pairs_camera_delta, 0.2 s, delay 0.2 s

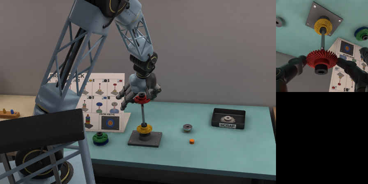R 19 28 1531, -1 58 81, -98 17 -13, 66, tips 0 -46 176, 30 95 176, 0 43 178, -30 103 174. Camera 975, -8 -88 -47

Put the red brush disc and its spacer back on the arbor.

position x=+0 y=+7 z=+4 grip=-15 thumb thumb_x=+0 thumb_y=+16 thumb_z=-3 index index_x=+0 index_y=+0 index_z=+0 middle middle_x=+0 middle_y=-23 middle_z=-5 ring ring_x=+0 ring_y=+6 ring_z=-4
